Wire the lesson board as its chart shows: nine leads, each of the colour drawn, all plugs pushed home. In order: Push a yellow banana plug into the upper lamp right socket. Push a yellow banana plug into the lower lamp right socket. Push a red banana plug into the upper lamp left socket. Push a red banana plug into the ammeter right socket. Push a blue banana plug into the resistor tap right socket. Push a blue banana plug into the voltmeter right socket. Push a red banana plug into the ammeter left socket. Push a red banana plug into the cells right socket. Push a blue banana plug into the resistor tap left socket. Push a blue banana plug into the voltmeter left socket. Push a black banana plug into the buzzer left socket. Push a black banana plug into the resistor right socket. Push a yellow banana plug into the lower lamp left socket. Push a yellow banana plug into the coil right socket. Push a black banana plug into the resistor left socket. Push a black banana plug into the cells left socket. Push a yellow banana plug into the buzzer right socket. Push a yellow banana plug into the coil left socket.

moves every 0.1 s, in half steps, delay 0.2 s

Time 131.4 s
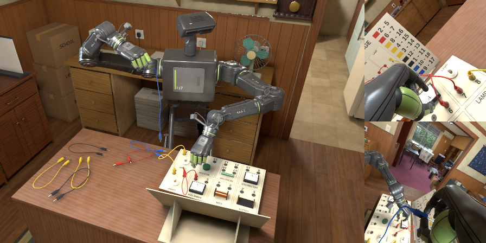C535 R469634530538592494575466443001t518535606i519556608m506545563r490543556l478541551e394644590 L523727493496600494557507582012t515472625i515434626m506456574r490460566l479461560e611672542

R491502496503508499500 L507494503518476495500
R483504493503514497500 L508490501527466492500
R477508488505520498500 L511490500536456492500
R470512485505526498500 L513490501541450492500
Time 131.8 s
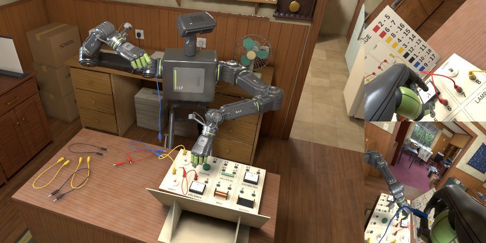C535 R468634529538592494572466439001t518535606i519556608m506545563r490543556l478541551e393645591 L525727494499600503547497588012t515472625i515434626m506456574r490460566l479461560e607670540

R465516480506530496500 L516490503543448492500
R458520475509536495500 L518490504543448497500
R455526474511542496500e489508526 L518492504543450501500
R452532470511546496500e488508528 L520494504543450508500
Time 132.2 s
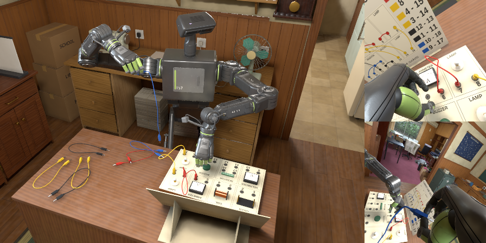C535 R460638525539592491556468424001t518535606i519556608m506545563r490543556l478541551e390648595 L527725495497594534510466594012t515472625i515434626m506456574r490460566l479461560e600668537

R452538470511546496500 L522492505541448511500
R454546471511544494500 L524494504539448515500
R458552471511544496500 L524496506540448519500e520514509
R465556474510540498500 L523496508538448523500
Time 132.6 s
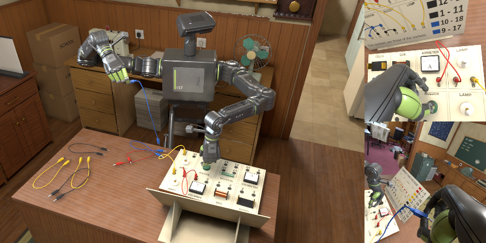C535 R449646517538591485526474407001t518535606i519556608m506545563r490543556l478541551e388651600 L530723497473578557480438576012t515472625i515434626m506456574r490460566l479461560e600671537

R475556478508532497500 L525496509534448528500
R488560482506526496500 L526496511530448531500
R502564486505522498500 L525496513527448533500
R518564488504516500500 L522496514523448536500
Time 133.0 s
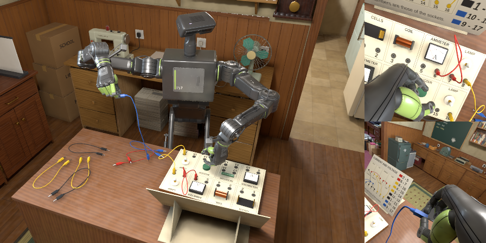C535 R442659511537591481498481402001t518535606i519556608m506545563r490543556l478541551e386655602 L534721498437552557470416544012t515472625i515434626m506456574r490460566l479461560e609676541

R534566493503512499500e502502490 L522496514521450537500
R550566496e505496485 L516500513517454536500
R561564496499502502500 L508506512515460531500
R569566497 L492520509509474519500
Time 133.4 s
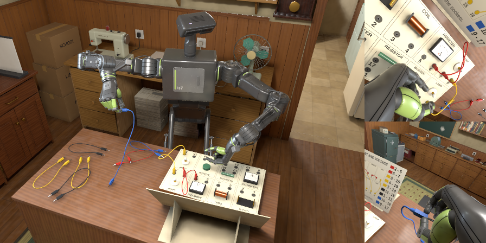C535 R447674508536591480487484402001t518535606i519556608m506545563r490543556l478541551e387656600 L537720500408523533483403518012t515472625i515434626m506456574r490460566l479461560e624684553

R576566496 L478530506503490508500
R583568495 L481522505501498503500
R589566495
R597566498e545494417
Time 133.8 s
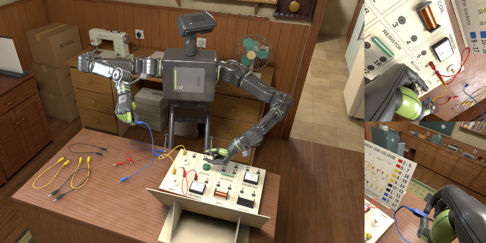C535 R462689507535591480487484402001t518535606i519556608m506545563r490543556l478541551e391655589 L534724501402509519493401510012t515472625i515434626m506456574r490460566l479461560e626688556

R599566497e554502410
R597566497e561512409
R593564497e569524412
R584560497e568530423
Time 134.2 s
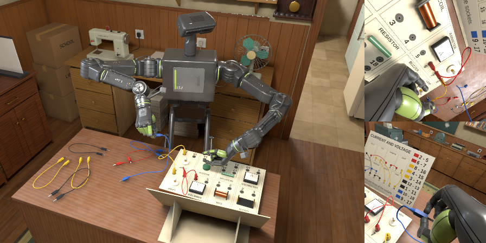C535 R484705506535591480487484402001t518535606i519556608m506545563r490543556l478541551e402655570 L534724501402509518493401510012t515472625i515434626m506456574r490460566l479461560e626688556

R575556498e563530436
R566550498t500510496e563530446
R557542499e556530457
R546536498e545528467
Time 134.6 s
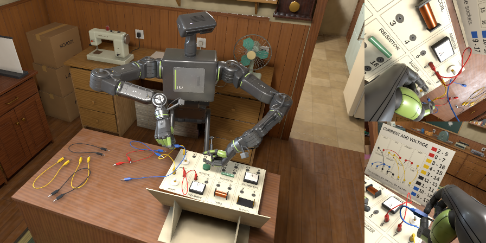C535 R502718505535591480487484402001t518535606i519556608m506545563r490543556l478541551e417662555 L534724501402509518493401510012t515472625i515434626m506456574r490460566l479461560e626688556

R538528499e542522474
R530524500
R523518501
R513510501
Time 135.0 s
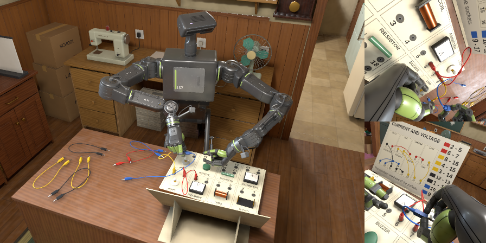C535 R513726504535591480486484402001t518535607i519556608m506545563r490543556l478541551e426667549 L534725501402509518493401510012t515472625i515434626m506456574r490460566l479461560e626688556

R506504502
R502500501
hold
R499498502
